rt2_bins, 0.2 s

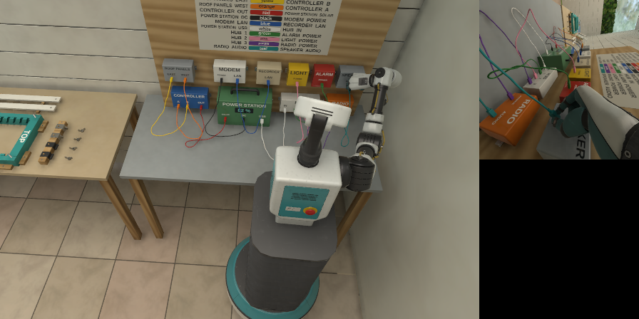R 657 -277 1102, 68 9 -73, -13 99 0, 0, tips 17 39 123, 17 57 126, 7 45 63, -10 43 56, -22 41 51. Base. Camera -648 164 2168, 60 5 -80, 9 -100 1

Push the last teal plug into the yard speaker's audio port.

0 133 127 127 128 128 129 255 128 128 128 128 128 128 128 128 128 128 128 128 128 128 128 128 128 128
